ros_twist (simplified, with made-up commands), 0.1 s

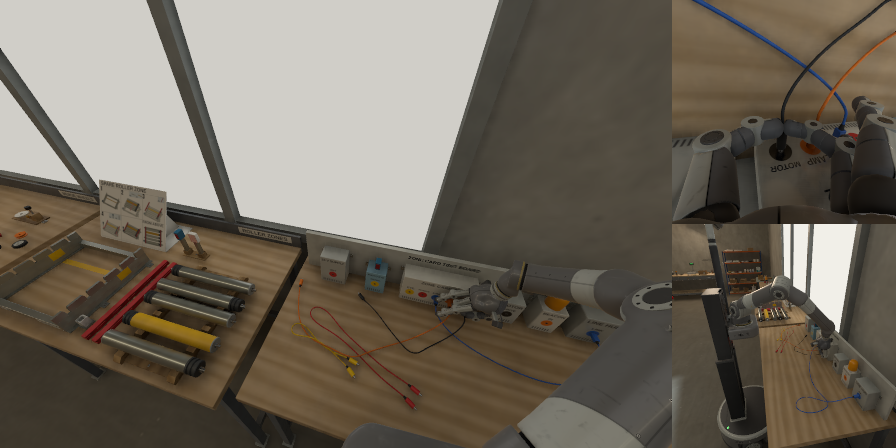R 611 -179 52, 6 29 -95, 0 96 29, 0, tips 0 -13 158, 30 97 176, 0 9 160, -30 95 175. Base. Camera 23 175 899, 75 17 -64, 22 -98 0

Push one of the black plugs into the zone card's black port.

twist: {linear: {x: -0.002, y: -0.001, z: 0.008}, angular: {x: 0.00, y: 0.00, z: 0.00}}
gripper: {position: 0.000}
thumb: {thumb_x: 0.000, thumb_y: 0.000, thumb_z: 0.000}
index: {index_x: 0.000, index_y: 0.000, index_z: 0.000}
middle: {middle_x: 0.000, middle_y: 0.000, middle_z: 0.000}
ring: {ring_x: 0.000, ring_y: 0.000, ring_z: 0.000}
cmd_vel: {linear: {x: 0.000, y: 0.000}, angular: {z: 0.00}}
